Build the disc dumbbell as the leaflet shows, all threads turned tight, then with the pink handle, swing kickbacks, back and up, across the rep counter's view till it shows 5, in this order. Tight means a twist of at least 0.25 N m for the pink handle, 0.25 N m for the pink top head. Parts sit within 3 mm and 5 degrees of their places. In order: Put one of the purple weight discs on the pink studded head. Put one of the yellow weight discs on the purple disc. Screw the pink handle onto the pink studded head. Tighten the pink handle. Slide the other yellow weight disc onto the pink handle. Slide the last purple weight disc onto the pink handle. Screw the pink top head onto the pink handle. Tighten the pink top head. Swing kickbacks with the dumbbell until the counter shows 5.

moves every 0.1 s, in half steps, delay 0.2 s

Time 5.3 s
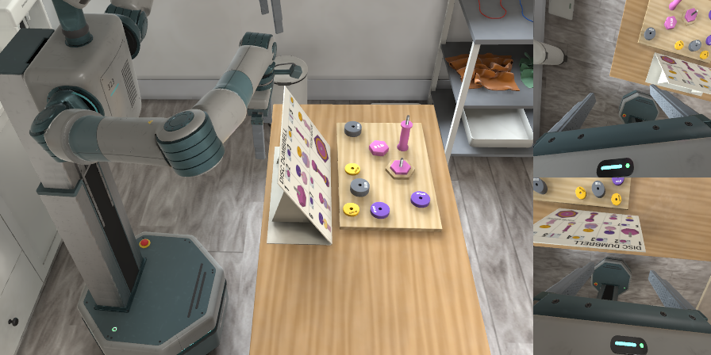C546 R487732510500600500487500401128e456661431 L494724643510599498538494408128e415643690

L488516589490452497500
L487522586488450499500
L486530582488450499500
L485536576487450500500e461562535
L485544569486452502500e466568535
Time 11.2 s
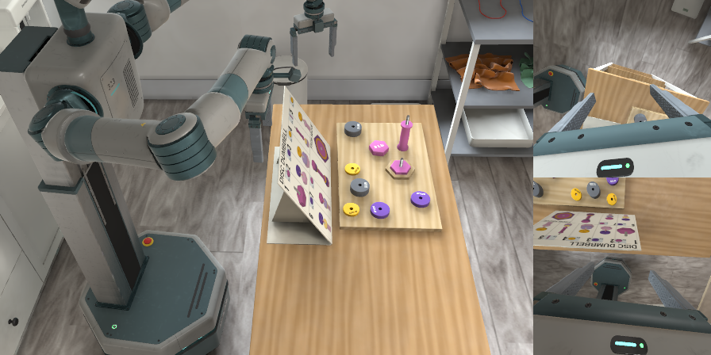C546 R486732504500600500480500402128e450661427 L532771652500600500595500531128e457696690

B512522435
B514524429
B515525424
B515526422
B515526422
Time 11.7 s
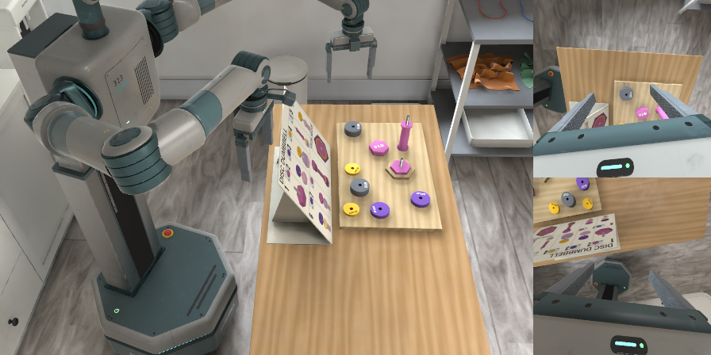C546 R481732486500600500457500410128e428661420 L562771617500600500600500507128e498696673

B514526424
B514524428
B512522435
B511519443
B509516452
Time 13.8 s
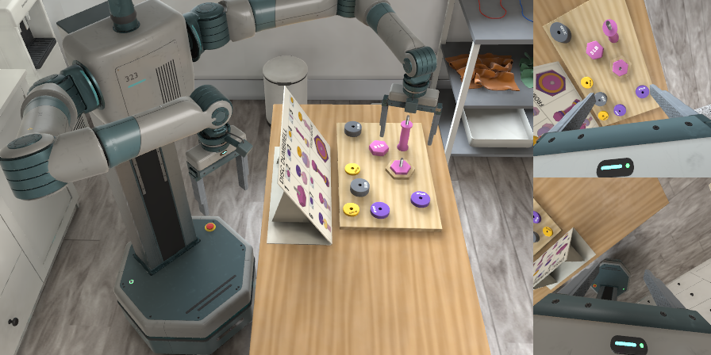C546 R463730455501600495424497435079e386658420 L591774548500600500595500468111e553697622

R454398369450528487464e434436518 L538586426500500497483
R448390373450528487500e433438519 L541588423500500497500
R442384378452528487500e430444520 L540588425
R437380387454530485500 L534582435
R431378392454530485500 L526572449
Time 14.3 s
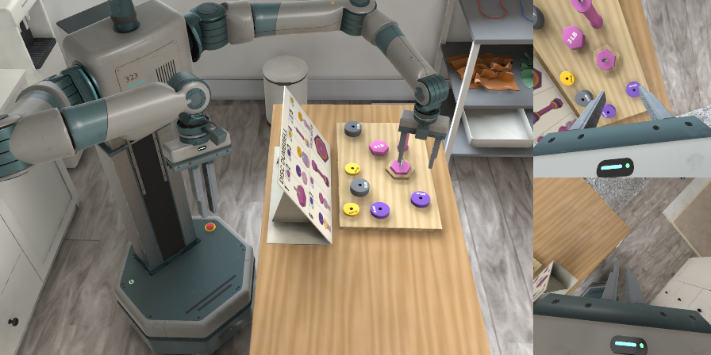C546 R456712431505593464413486452014e372646422 L599790534499600500595501468078e555704603

R425374400455530483500 L516554469
R419372408456530485500e425444536 L506536485
R413370416458530483500e423440542
R410368424458530483500e420430555 L498506499
R404370432459530481500e420442552
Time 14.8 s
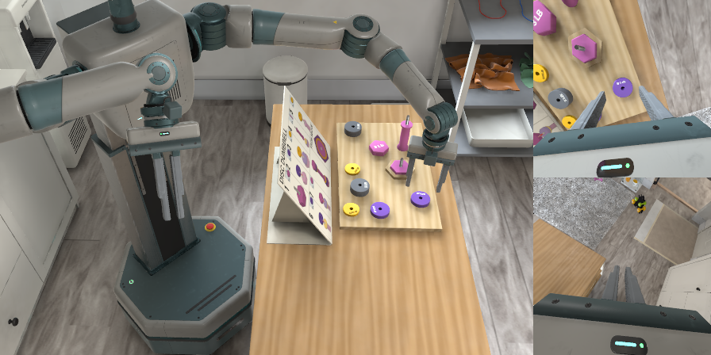C546 R443688410504578437404485475014e357636428 L603803526499600500595501468078e555710593

R402372438461530483500e423458545
R407384447465526483500e433476532
R416402459471524485500
R435426470477518487500
R452448481483514492500
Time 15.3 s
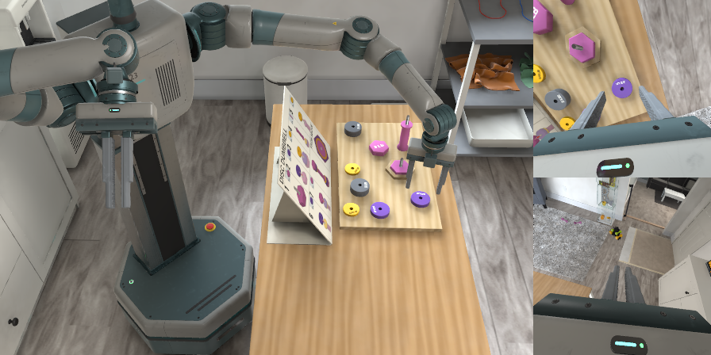C546 R425664397499559419400494497014e341628436 L603803526500600500595500468078e555711592

R469468491
R482484497494504498500
R493492500
hold
hold
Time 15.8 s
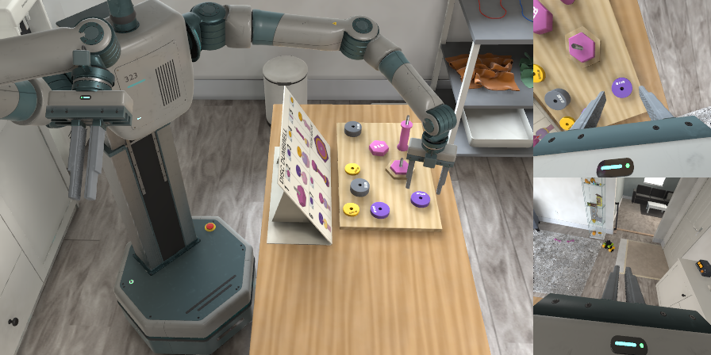C546 R418655394495551414400499505014e337628437 L603803526500600500595500468078e555711592

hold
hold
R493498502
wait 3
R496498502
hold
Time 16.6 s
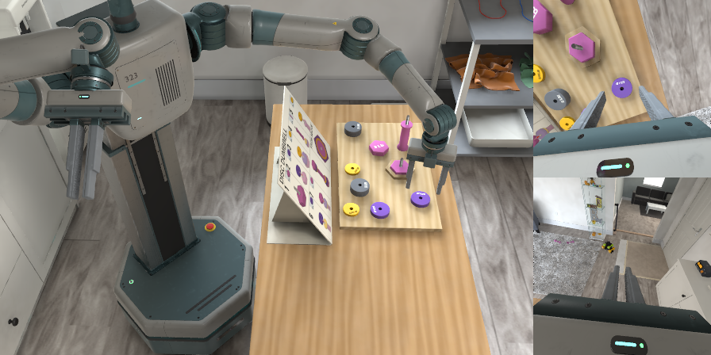C546 R417655394495551414400499505014e337628437 L603803526500600500595500468078e555711593

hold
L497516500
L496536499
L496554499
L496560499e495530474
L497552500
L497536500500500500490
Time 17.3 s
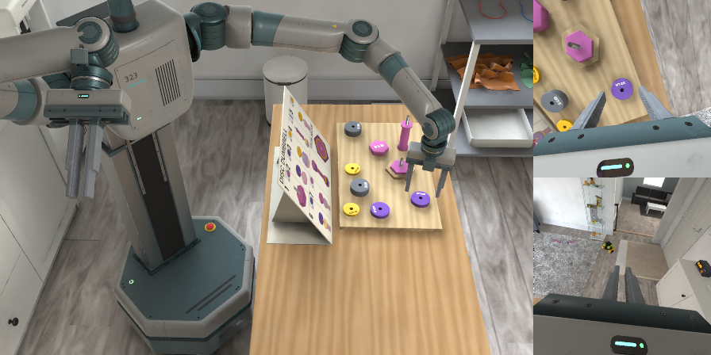C546 R417655394495551414400499505014e337628438 L603809525500600500595500468078e555714590

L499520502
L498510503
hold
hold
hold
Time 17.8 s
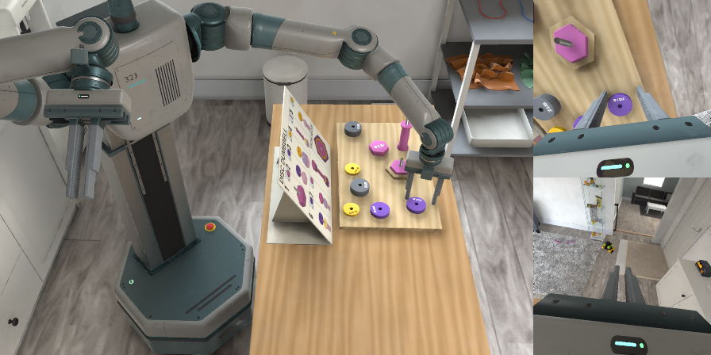C546 R417655394495551414400499505014e337628438 L603815526499600500595501468068e554717589

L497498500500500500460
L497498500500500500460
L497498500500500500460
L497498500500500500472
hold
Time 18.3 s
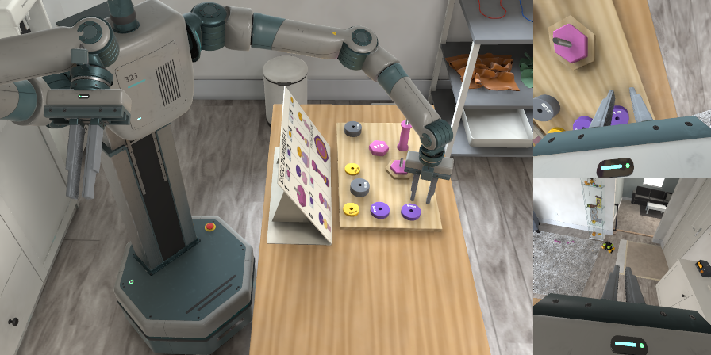C546 R417655394495551414400499505014e337628438 L603816526500600500595500468013e554717588

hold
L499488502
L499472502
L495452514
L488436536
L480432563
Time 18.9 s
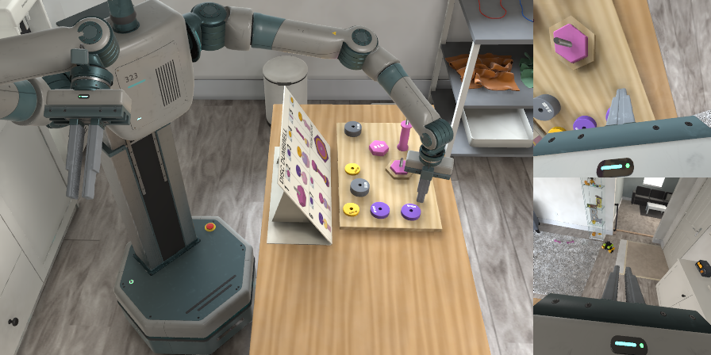C546 R417655394495551414400499505014e337628438 L603814526500600500595500468000e554715590

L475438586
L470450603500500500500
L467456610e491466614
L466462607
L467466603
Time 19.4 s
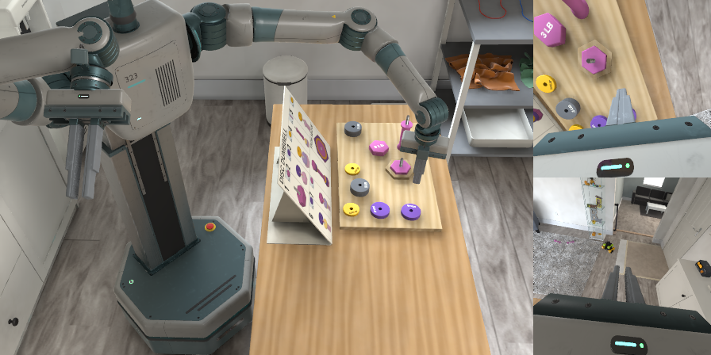C546 R417655394495551414400499505014e337628438 L599803540500600500595500468000e554708610

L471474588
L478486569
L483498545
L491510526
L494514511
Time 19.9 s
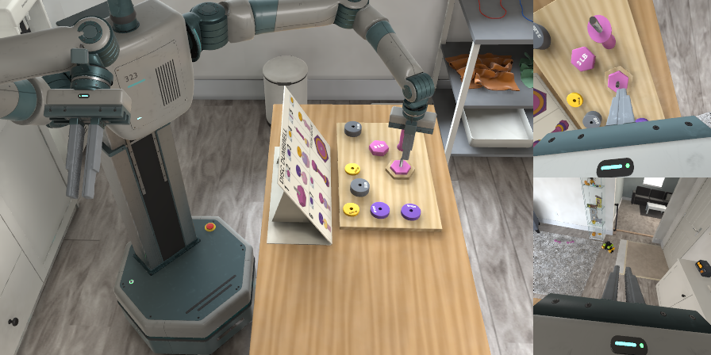C546 R417655394495551414400499505014e337628437 L594798557500600500595500468000e551704628

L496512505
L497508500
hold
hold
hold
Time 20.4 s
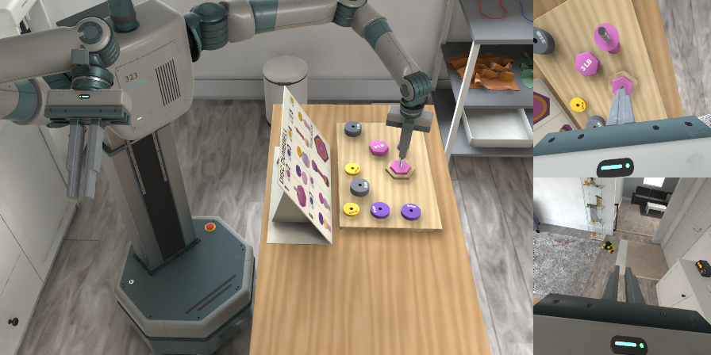C546 R417655394495551414400499505014e337628437 L593800559500600500595500468000e551705628

L497496480
L498496456500500500526
L498494420
L499494392500500500540e522504401
L499494369501500498526
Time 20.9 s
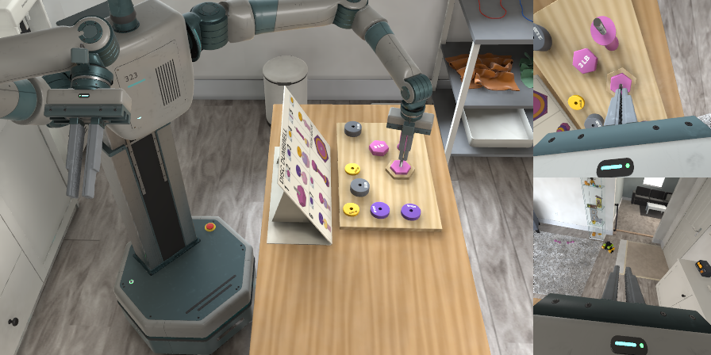C546 R417655394495551414400499505014e337628437 L593800554499600500595501468026e552706624

L500492357500500497535
L498492353
L499492356
L498500373
L499506396
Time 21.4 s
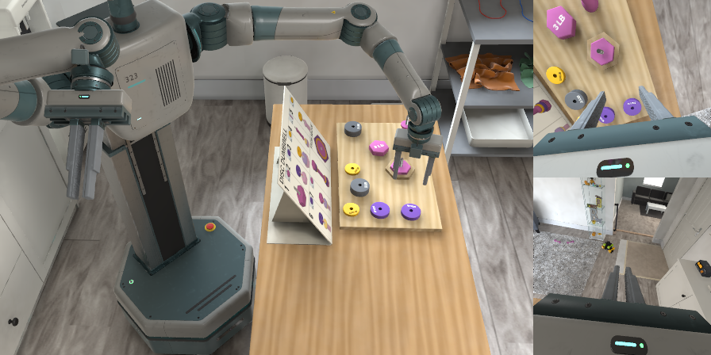C546 R417655394495551414400499505014e337628438 L594799527500600500595500468078e555707599

L498514430
L497516460e496510446
L499512484
hold
hold
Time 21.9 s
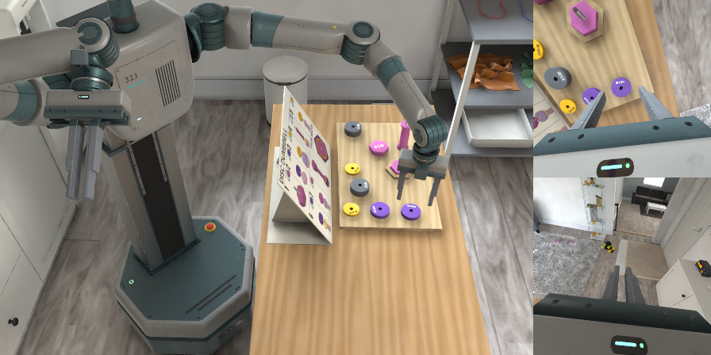C546 R417655394495551414400499505014e337628438 L594802513500600500595500468078e555710585

L497500500500500500500
hold
hold
L495516504
L492536507
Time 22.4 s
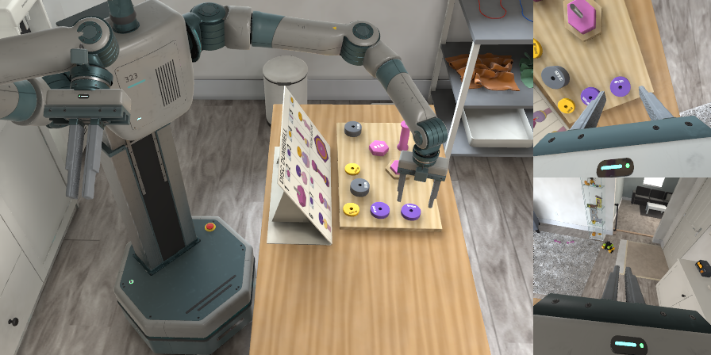C546 R417655394495551414400499505014e337628438 L594803512500600500595500468078e555710584

L492556507
L494564505
L495556504
L496540502500500500490
L497522500
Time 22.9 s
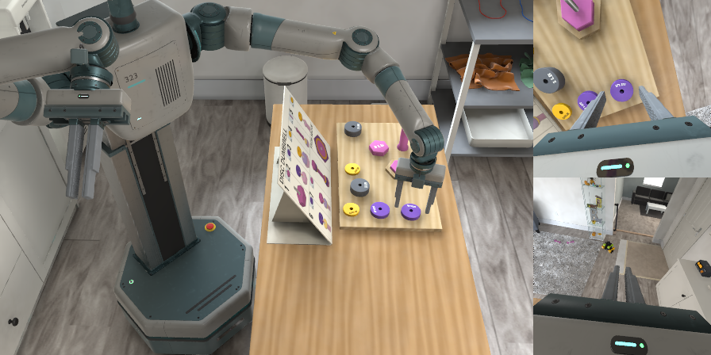C546 R417655394495551414400499505014e337628438 L593812513500600500595500468078e554715583

L499510502
hold
hold
L497500500
L497498500500500500460
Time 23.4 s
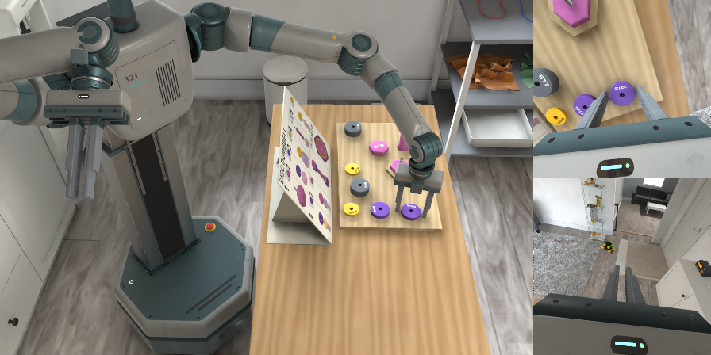C546 R417655394495551414400499505014e337628438 L593816513500600500595500468068e553717582

L497498500500500500460
L499498502500500500460
L499498502500500500490
L498486503498500499490
L499466504498500499490
L497446523
L498432556500500500500e511460561
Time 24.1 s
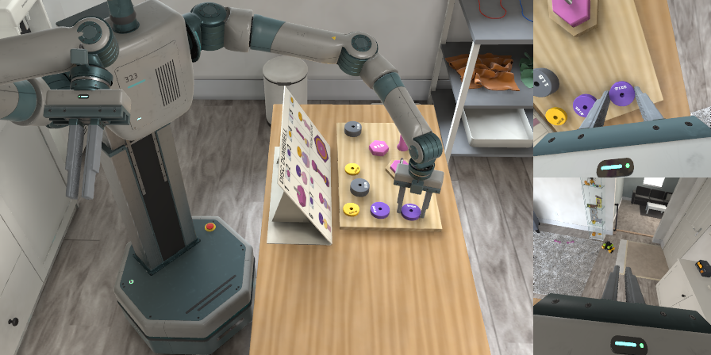C546 R417655394495551414400499505014e337628438 L593815513500600500595500468057e554717583

L497430593e512454590
L499438620e507458613
L497450636e499466627
L497458646e491472634
L497462643e485476629
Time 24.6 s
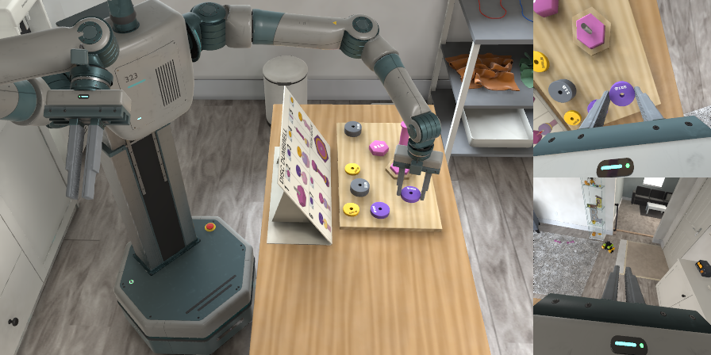C546 R417655394495551414400499505014e336628437 L593804527501600500595499468057e555708602

L498466634e481478614
L496474615
L498484589
L497498560
L497508533
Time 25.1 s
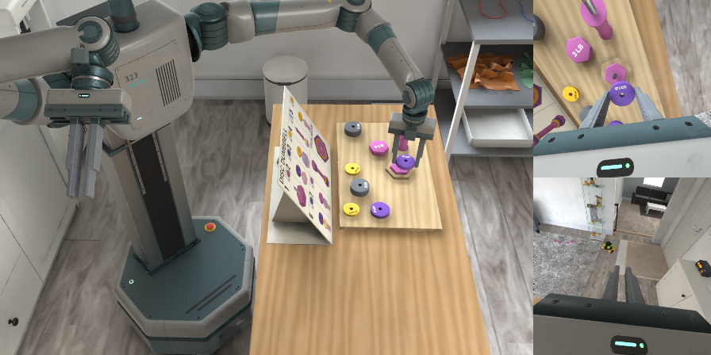C546 R417655394495551414400499505014e337628437 L593798553500600500595500468057e551704625

L498512513
L496510505
L496506502
hold
hold
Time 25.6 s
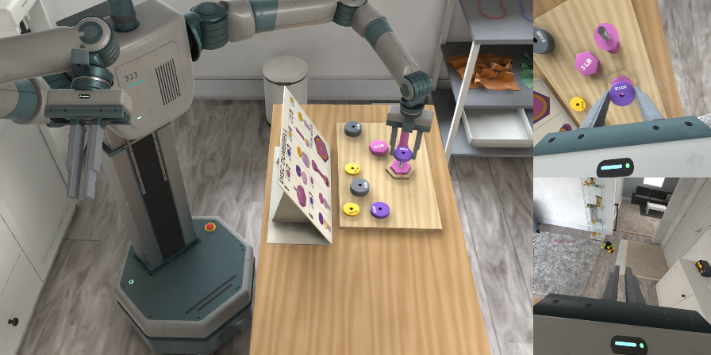C546 R417655394495551414400499505014e337628437 L593800559500600500595500468057e551705628

L497496500
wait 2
L498500499
L498502499
L496506499
L496508499
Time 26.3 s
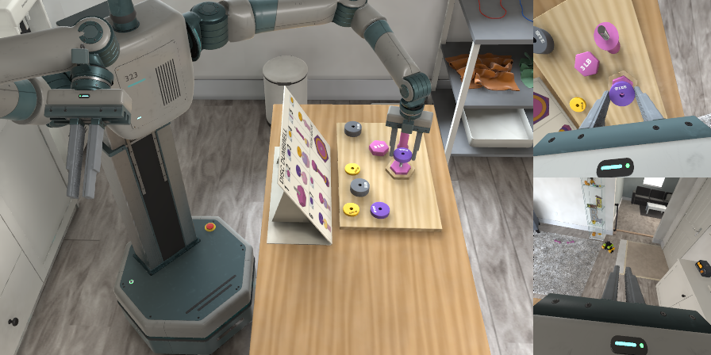C546 R417655394495551414400499505014e337628437 L593801559500600500595500468057e551705628

L497508500
L497506500
hold
hold
hold
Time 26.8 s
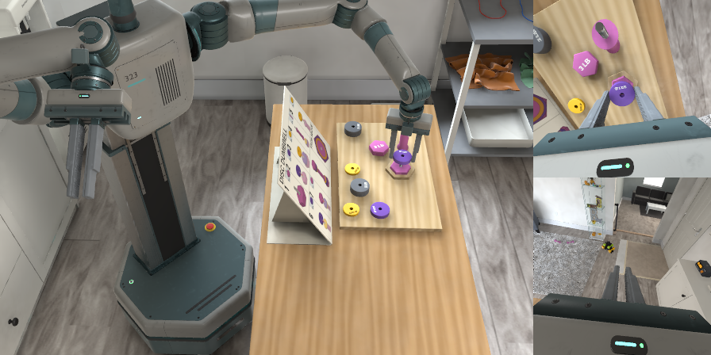C546 R417655394495551414400499505014e337628437 L593803559500600500595500468057e551706627

hold
L497510500
L497524500
L497534500
L497536500
L498528499
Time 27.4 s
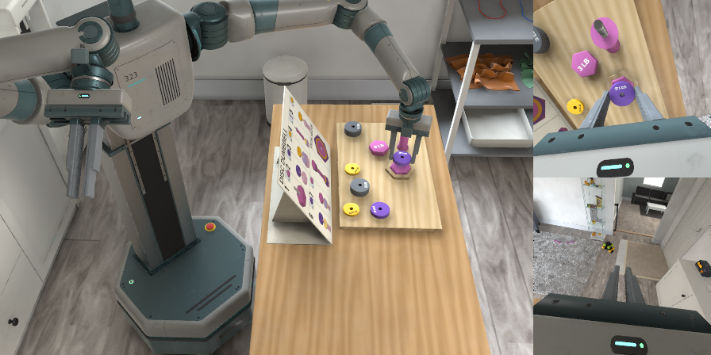C546 R417655394495551414400499505014e337628437 L593806559500600500595500468057e551707626

L497518500
hold
L497500500
hold
hold
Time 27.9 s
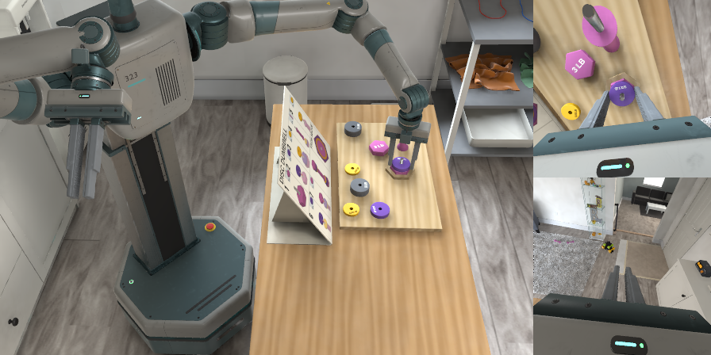C546 R417655394495551414400499505014e337628437 L593811559500600500595500468057e551709625

R501512516503502500500 L497498500500500500514
R505530534507504500500 L497494500
R507552560513510502500e541484506 L497476500
R504570581515516504500e552464524 L492454501
R495582596516522505500e560456530 L470430503500504500500
R481584604517528508500e564460528 L439418504500510500500
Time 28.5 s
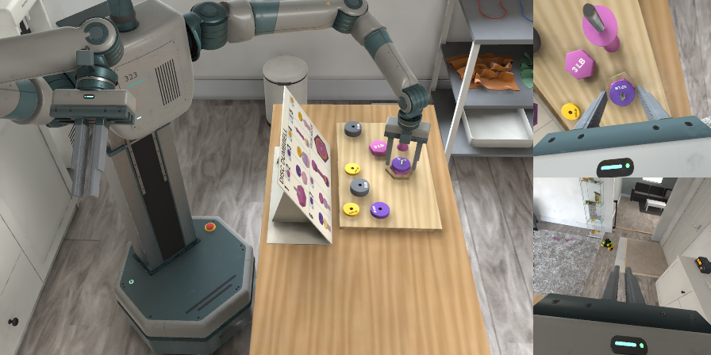C546 R418660399492555417400498508014e341625438 L593809559500600500595500468071e551708626

R463584608516532509500e565456537 L401434508500516500500
R449580607513538510500e565452544 L373458509500522500500
R433574605510544510500e563454546 L353482509500524500500
R423564605506548512500e564462541 L349498511502526501500
R411554603500552513500e561468539 L364510510500526503500
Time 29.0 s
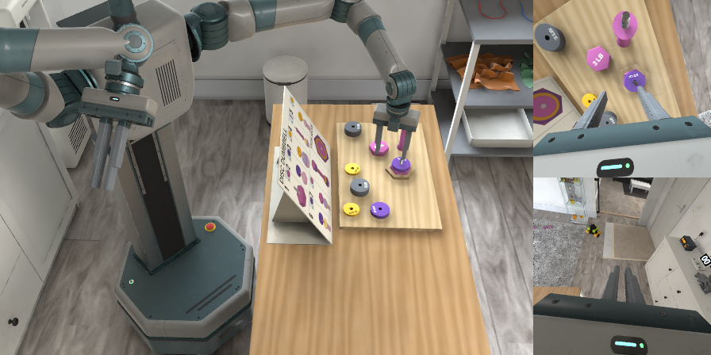C546 R414677420473561425404491527014e353616447 L578797560501600500592499460071e548704637

R405546601498554513500e561470539 L388520508500522503500
R410534592493552512500e554472538 L424526505500518503500
R418522581492546511500e546476535 L455524503
R436512562493536510500e534482528 L479518501
R452506544494526508500
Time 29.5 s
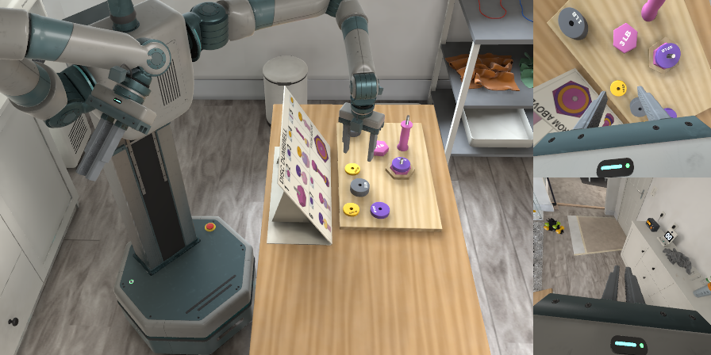C546 R397687439445556438420485558014e364609455 L556800561500600500585500447071e546705641

R471502525496516505500 L494502501500502500500
R482500514
R491500506500504500500
hold
hold
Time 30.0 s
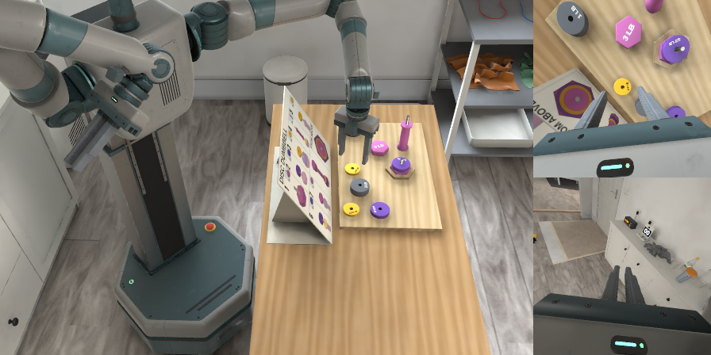C546 R390688446434552445429484569014e367608458 L554802561500600500583500445071e546705641

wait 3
R496500499
hold
hold
L498516499
L500538497
L498558499
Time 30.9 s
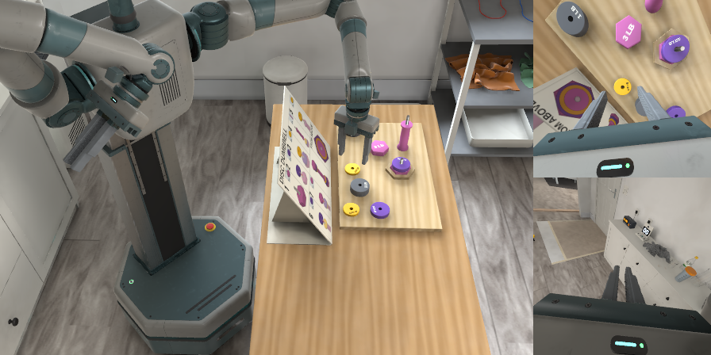C546 R390688446434552445430484569014e366608458 L554803561500600500583500445071e546705641

L498566499e511514473
L497556500e508516476
L497540500500500500489e506512482
L497522500e504508488
hold
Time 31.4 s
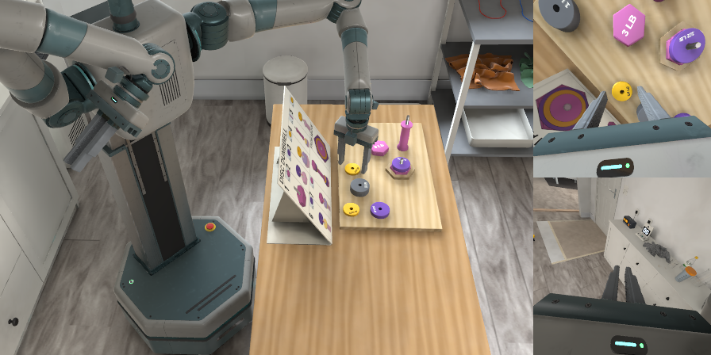C546 R390688446434552445430484569014e366608458 L555814561500600500583500445071e547708637

hold
L497500500
hold
L497498500500500500460
L497498500500500500460
L497498500500500500490
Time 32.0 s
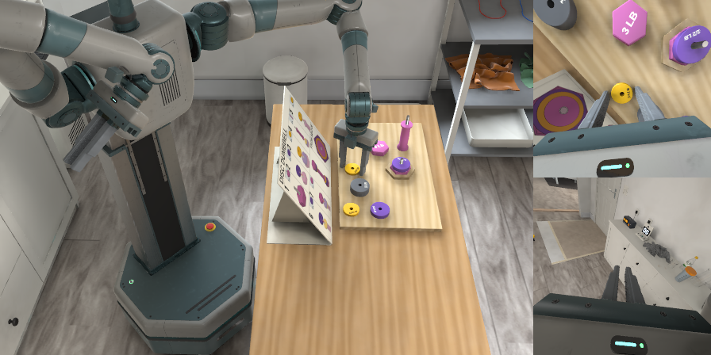C546 R390688446434552445430484569014e366608458 L555816561500600500583500445049e547708636

L497498500500500500490
L497494500498500499490
L500480500498496499500
L504462501500492500500
L527442498500488500500
L554432496500484500500
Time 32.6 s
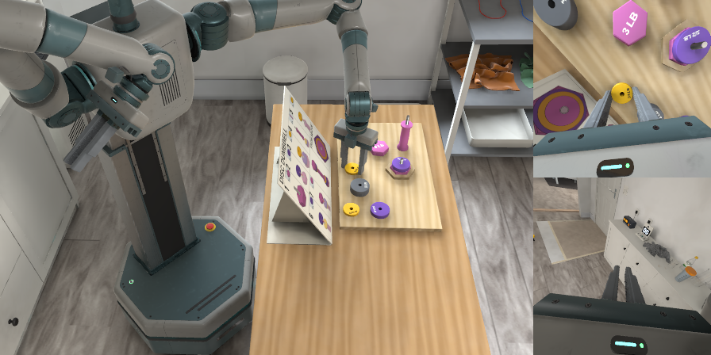C546 R390688446434552445430484569014e366608458 L555814561500600500584500446049e547708637

L585434494500482500500
L605444494500480500500
L616452493501478498500
L619458492501478498500
L616462493500480497500
